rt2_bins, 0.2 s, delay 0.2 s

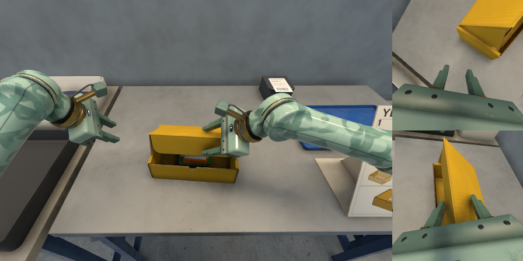R 470 -31 142, 33 63 -70, 92 -5 39, 60. L 498 237 148, 42 -27 -87, -88 -36 -31, 40. Base. Head 0 46. Camera 147 0 515, 70 0 -72, 0 -100 0

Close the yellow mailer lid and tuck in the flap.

0 124 128 122 128 130 128 94 128 128 128 128 128 128 161 128 128 128 128 128
